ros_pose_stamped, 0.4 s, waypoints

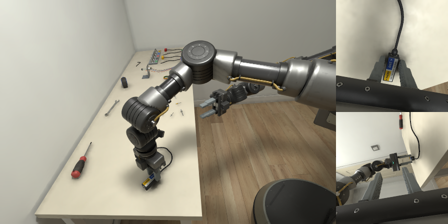R 485 315 124, 16 99 0, 0 0 -100, 45. L 454 629 27, 0 0 -100, -100 -10 0, 31. Camera 49 812 606, 66 -48 -58, -65 -75 -13
right_pose: {position: {x: 0.4848, y: 0.3147, z: 0.1245}, orientation: {x: -0.705, y: 0.055, z: -0.057, w: 0.705}}
right_gripper: {position: 0.0450}
left_pose: {position: {x: 0.4538, y: 0.6290, z: 0.0274}, orientation: {x: 0.741, y: -0.672, z: -0.002, w: 0.001}}
left_gripper: {position: 0.0310}

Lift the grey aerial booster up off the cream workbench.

right_pose: {position: {x: 0.4847, y: 0.3147, z: 0.1246}, orientation: {x: -0.705, y: 0.055, z: -0.057, w: 0.705}}
left_pose: {position: {x: 0.4536, y: 0.6284, z: 0.0149}, orientation: {x: 0.741, y: -0.672, z: -0.001, w: 0.001}}
